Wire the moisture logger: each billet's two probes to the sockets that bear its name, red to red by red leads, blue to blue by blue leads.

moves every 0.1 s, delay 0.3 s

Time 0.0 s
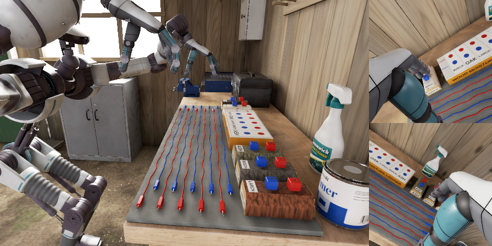C519 R474513407500600500600500494119t521486652i530630654m506630655e384520335 L519534529500600500400500505119t522514652i530370654m506370654e451527627

hold
R500498500 L500498500
R500495500e504500501 L500495500e502503497
R499490500e507499501 L499490500e504504495
R499487500e506495501 L500486500e504501494
R499483500e506490502 L500482500e503495494
R500478500e507488503 L499479500e502491493
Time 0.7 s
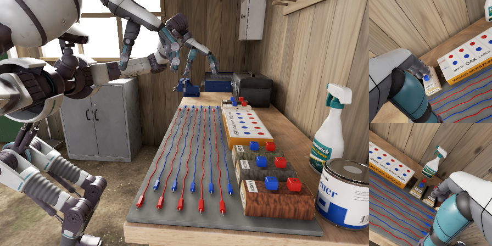C519 R474511407500600500600500494119t521486652i530630654m506630655e385520335 L518532529500600500400500505119t522514652i530370654m506370654e452528626

R500474500e509486504 L499474500500500499500e502488492
R500475500e507484503 L500475500e502488493
R500477501e505483503 L500476500e501486494
R500480500500500499500e503485502 L500481500e500486495
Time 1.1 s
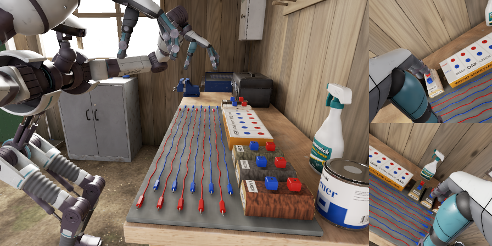C519 R474500407500600500600500494119t521486652i530630654m506630655e388515336 L518520529501600500400501505119t522514652i530370654m506370654e454525623

R500479500e502484502 L500480500e500484496
R500481500e502484502 L500481500e500485496
R499482500e502484502 L500481500e500486496
R500480500e502483502 L500480500e500485496
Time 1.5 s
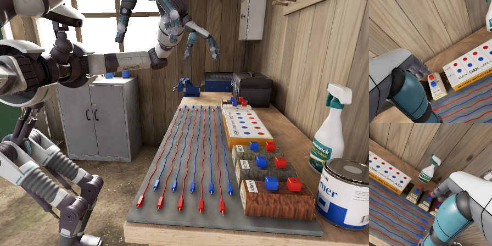C519 R474490407501600500600499494119t521486652i530630654m506630655e390507337 L518511529501600500400501505119t522514652i530370654m506370654e454518621

R500481500e502484502 L500481500e499485497
R499480500e502483502 L500480500e499484497
R499481500e499482501 L500481500e498483498
R499479500e500481502 L499479500e498483497
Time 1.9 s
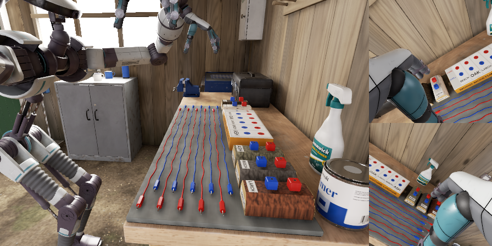C519 R473483407501600500600499494119t521486652i530630654m506630655e391501338 L518504529501600500400501505119t522514652i530370654m506370654e454512619

R500477500e501479502 L499477500e498481496
R500476500e500478502 L500475500500500499500e497479497
R499479500e497478501 L500478500e496480498
R499478500499500499500e497478501 L499478500e496479497
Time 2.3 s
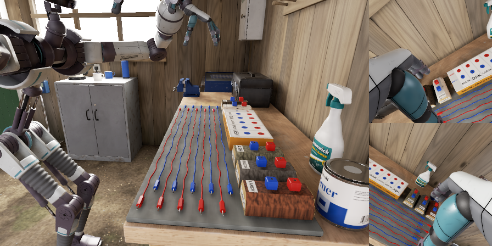C519 R473473407501600500600499494119t521486652i530630654m506630655e391492339 L518494529501600500400501505119t522514652i530370654m506370654e453504618

R499477500e497478502 L499477500e496479497
R499477500e498478502 L499477500e496480496
R500478500e497479502 L500478500e495480496
R500479500e495478502 L500479500e493479497
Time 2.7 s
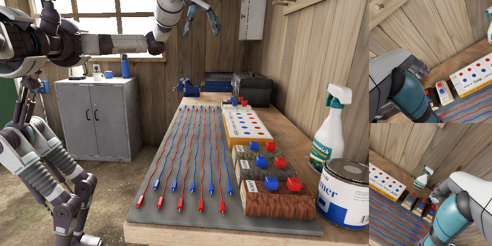C519 R473464407502600499600498494119t521486652i530630654m506630655e390482340 L518484529501600500400501505119t522514652i530370654m506370654e451495617

R499478500e494477502 L499477500500500499500e492478497
R499478500e493477502 L499478500e492479496
R499480501e493478503 L499480500e491480496
R500482500e492479503 L500482500e490481495
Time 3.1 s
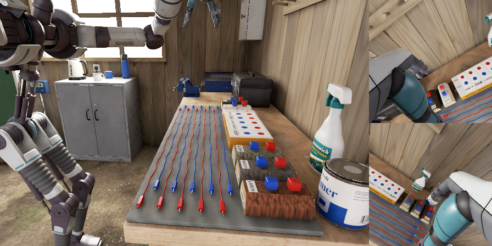C519 R472453407502600499600498494119t521486652i530630654m506630655e388473341 L517473529502600500400502505119t522514652i530370654m506370654e449486615

R501483500e492480504 L501483500e489482494
R502486500e491481504 L502487500500500501500e488484494
R503491500e490484504 L502493499e487487494
R503497500500500501500e494491504 L502499500e491496493
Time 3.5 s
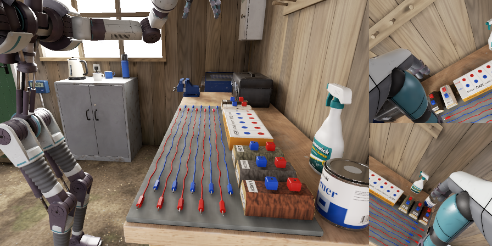C519 R472445408502600499600498494119t521486652i530630654m506630655e385463342 L517466529502600500400502505119t522514652i530370654m506370654e444477613

R503502499e500499503 L503503500500500501500e497504493
R504505499500500501500 L503507500e502507496
hold
hold
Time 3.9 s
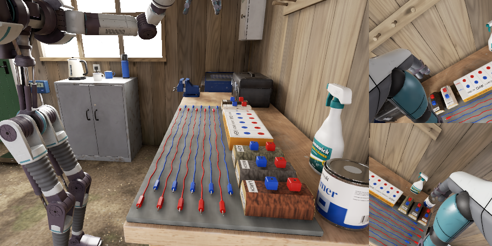C519 R474445407500600500600500494119t521486652i530630654m506630655e383459344 L518466529499600500400499506119t522514652i530370654m506370654e440475610

hold
hold
L498498500 B500497499
R500499500 B502491498
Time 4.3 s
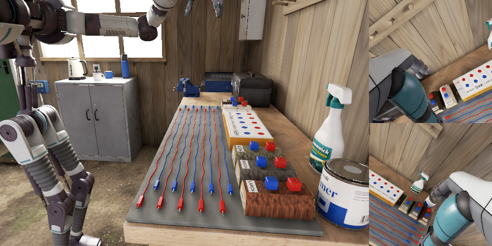C519 R474444407500600500600500494119t521486652i530630654m506630655e383460344 L519465529500600500400500506119t522514652i530370654m506370654e441476610

B505482496
B507475494
B508472493
B507474493
